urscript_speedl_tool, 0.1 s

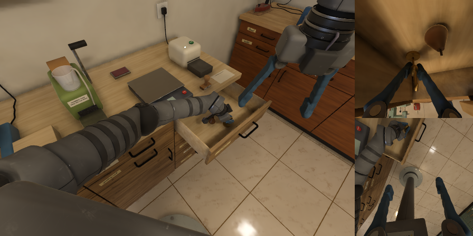R 223 267 253, 0 100 0, 97 0 -24, 124. L 291 688 542, 54 80 26, -23 -16 96, 11. Camera 1421, 0 78 63, 100 0 0

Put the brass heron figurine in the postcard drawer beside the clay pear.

speedl(in_tool([0.000, 0.000, 0.000, 0.00, 0.00, 0.00]), a=5) # right
rq_move(0) # right
speedl(in_tool([0.003, -0.003, -0.002, -0.05, -0.02, -0.06]), a=5) # left
rq_move(158) # left
